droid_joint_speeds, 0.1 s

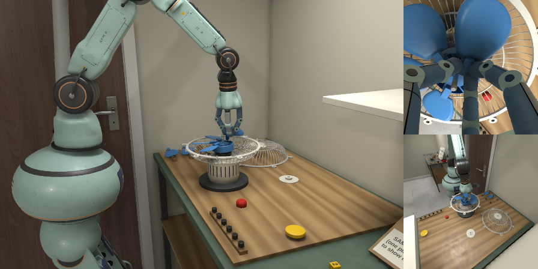R joints 12 23 108 7 41 43, 468 -86 190, 5 5 -100, 49 -87 -2, 5, tips 0 -20 146, 6 2 147, -5 3 146. Torso joints 307. Base. Camera 18 -1115 494, 31 91 -27, 94 -33 -3

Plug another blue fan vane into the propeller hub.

[-0.01, -0.01, 0.04, -0.06, -0.07, 0.02, 0.90, 0.000, 0.024, -0.015, -0.025, -0.014, -0.027, 0.021, -0.016, -0.029, 0.000, 0.000, 0.000, 0.00]
